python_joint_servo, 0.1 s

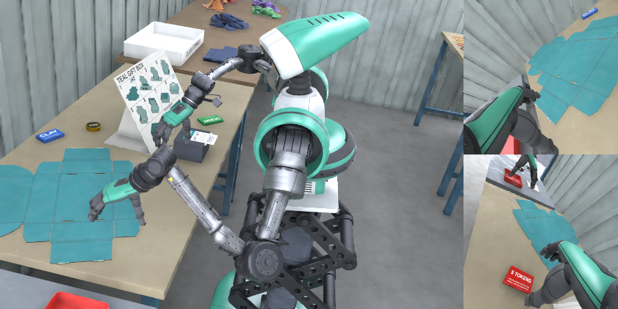R joints 100 52 -90 128 72 -56 31, 425 -27 924, 1 2 -100, 63 78 2, 86, tips 15 -4 124, 21 97 126, 4 98 125, -12 98 122, -28 98 106. L joints 10 45 25 125 50 -94 9, 450 392 928, 0 0 -100, -100 0 0, 96, tips 15 12 123, 21 -106 124, 4 -106 125, -13 -107 122, -28 -104 102. Torso joints 205. Base. Camera 100 1282 1683, 9 -86 -50, -98 -17 12
right.servo_j([1.745, 0.908, -1.579, 2.237, 1.251, -0.970, 0.538])
right.gripper.move(0.086)
right.move_thumb(0.015, -0.004, 0.124)
right.move_index(0.021, 0.097, 0.126)
right.move_middle(0.004, 0.098, 0.125)
right.move_ring(-0.012, 0.098, 0.122)
right.move_little(-0.028, 0.098, 0.106)
left.servo_j([0.177, 0.785, 0.438, 2.179, 0.877, -1.647, 0.160])
left.gripper.move(0.096)
left.move_thumb(0.015, 0.012, 0.123)
left.move_index(0.021, -0.106, 0.124)
left.move_middle(0.004, -0.106, 0.125)
left.move_ring(-0.013, -0.107, 0.122)
left.move_little(-0.028, -0.104, 0.102)
torso.move(0.205)
base.move(0.000, 0.000, 0.000)

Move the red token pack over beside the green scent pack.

right.servo_j([1.692, 0.896, -1.606, 2.203, 1.250, -0.906, 0.424])
right.move_index(0.021, 0.098, 0.126)
